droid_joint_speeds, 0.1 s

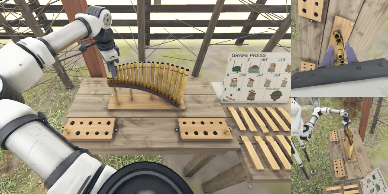R joints -66 108 86 94 72 93 -150, 741 151 241, 0 0 -100, 86 51 0, 31. Torso joints 601. Base. Head 0 49. Camera 248 -1 630, 66 0 -75, 0 -100 0

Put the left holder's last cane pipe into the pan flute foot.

[-0.38, -0.05, 0.01, 0.17, 0.05, -0.05, 0.14, 0.72, 0.000, 0.000, 0.000, 0.00, 0.00, 0.00]
